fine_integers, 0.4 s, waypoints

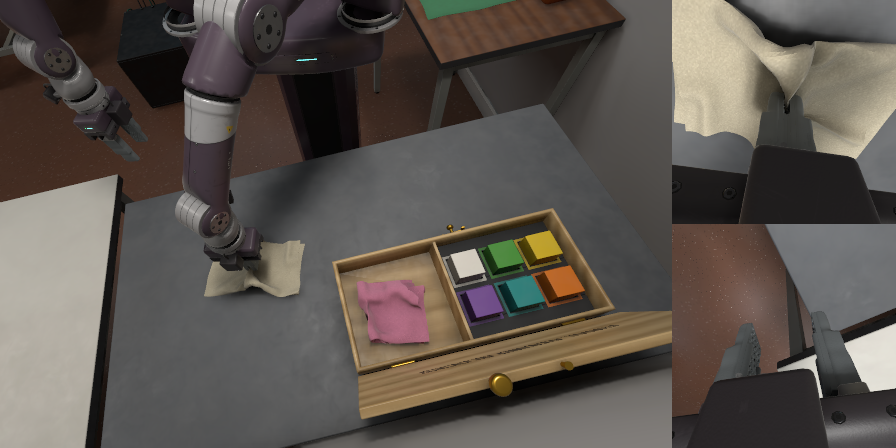R 312 -308 952, 0 0 -100, 100 6 0, 44. L 510 -32 822, -1 0 -100, 13 -99 0, 3. Base. Camera 732 252 1475, -45 -15 -88, -13 99 -10
31177,-30850,95151,-21571,-22813,-9,4440,50965,-3189,82208,-31344,-2014,104,265,0,0,0

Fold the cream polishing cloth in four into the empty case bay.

31188,-30853,95134,-21574,-22815,-12,4440,51018,-3218,84339,-31329,-2017,149,489,5,11,-4
